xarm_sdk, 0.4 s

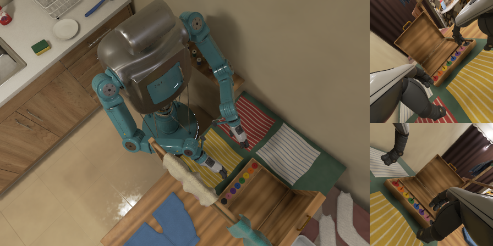R 588 -77 923, 29 4 -96, 93 21 29, 62, tips 15 9 125, 21 85 125, 4 85 125. L 540 101 942, 2 0 -100, -100 3 -2, 62, tips 15 -9 125, 21 -85 125, 4 -85 125. Base. Camera 697 -296 2226, -30 19 -94, 66 75 -6
right.set_servo_cartesian([588.2, -77.4, 923.5, 163.3, 1.2, 102.2])
right.set_gripper_position(545)
right.move_thumb(15.5, 8.7, 124.7)
right.move_index(20.9, 85.0, 125.4)
right.move_middle(4.3, 85.5, 125.2)
left.set_servo_cartesian([540.3, 100.5, 942.3, -179.0, 0.3, -91.9])
left.set_gripper_position(545)
left.move_thumb(15.2, -8.7, 124.5)
left.move_index(21.0, -84.9, 125.5)
left.move_middle(4.3, -85.5, 125.3)
base.move(0.0, 0.0, 0.0)

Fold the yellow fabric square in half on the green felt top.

right.set_servo_cartesian([598.4, -114.3, 862.1, 176.0, 0.7, 97.8])
right.set_gripper_position(552)
right.move_thumb(15.5, 8.2, 124.7)
right.move_index(20.9, 85.9, 125.4)
right.move_middle(4.3, 85.8, 125.3)
left.set_servo_cartesian([540.5, 100.5, 942.1, -179.1, 0.3, -91.9])
left.set_gripper_position(547)
left.move_thumb(15.4, -8.6, 124.4)
left.move_index(21.0, -84.6, 125.4)
left.move_middle(4.3, -86.0, 125.2)
